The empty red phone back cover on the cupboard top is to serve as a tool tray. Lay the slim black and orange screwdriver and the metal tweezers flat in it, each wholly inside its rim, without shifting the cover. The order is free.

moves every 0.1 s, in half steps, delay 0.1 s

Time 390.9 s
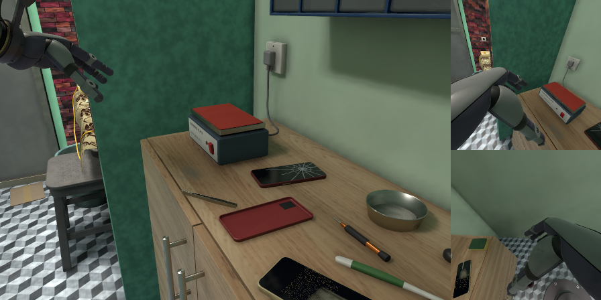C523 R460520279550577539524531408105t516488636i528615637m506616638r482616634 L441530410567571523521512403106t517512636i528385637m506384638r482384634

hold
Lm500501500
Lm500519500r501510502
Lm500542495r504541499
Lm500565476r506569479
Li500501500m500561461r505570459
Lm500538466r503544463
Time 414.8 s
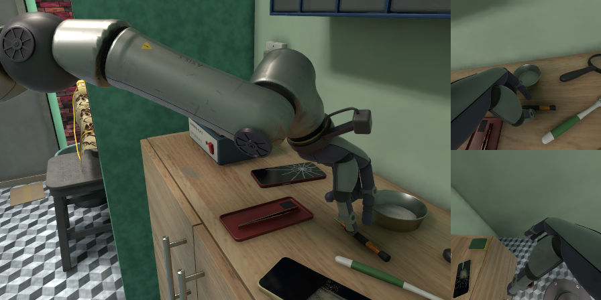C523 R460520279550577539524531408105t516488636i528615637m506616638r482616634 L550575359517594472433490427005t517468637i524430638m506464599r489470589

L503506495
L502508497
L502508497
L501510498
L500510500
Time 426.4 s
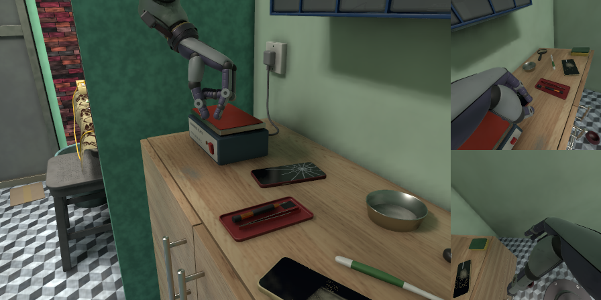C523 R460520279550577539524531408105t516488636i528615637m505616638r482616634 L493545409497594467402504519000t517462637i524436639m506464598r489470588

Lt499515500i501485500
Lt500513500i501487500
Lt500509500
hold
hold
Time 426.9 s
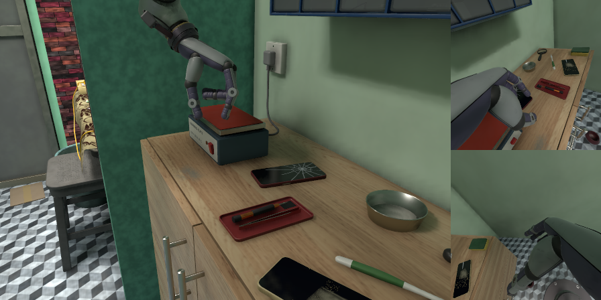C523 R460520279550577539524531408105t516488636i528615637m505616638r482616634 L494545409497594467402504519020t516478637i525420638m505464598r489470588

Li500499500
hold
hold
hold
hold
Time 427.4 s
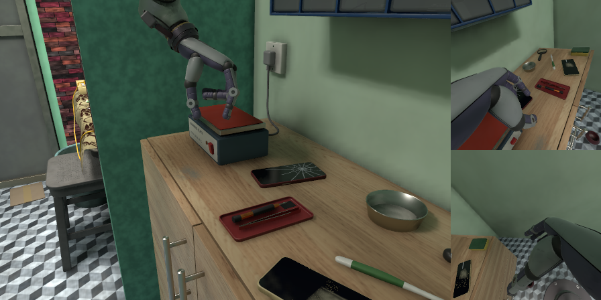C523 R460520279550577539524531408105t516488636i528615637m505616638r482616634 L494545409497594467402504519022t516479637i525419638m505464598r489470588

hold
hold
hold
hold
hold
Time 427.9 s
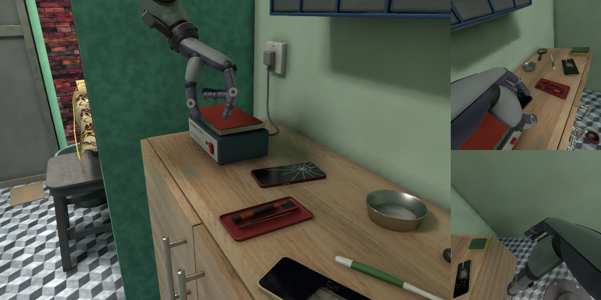C523 R460520279550577539524531408105t516488636i528615637m506616638r482616634 L494545409497594467402504519022t516479637i525419638m506464598r489470588

done
